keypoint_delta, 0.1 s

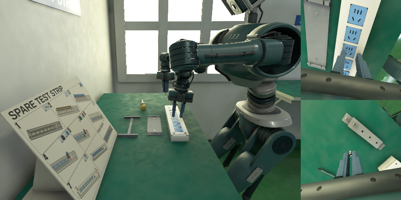R 97 319 1238, 1 100 -1, 76 -1 -64, 8. L 128 348 881, -11 99 0, 99 11 -1, 25. Base. Camera 402, 0 30 96, 100 0 0

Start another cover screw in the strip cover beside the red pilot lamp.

R500500490501500489497500511 L527505473471500501473489500 B500500500
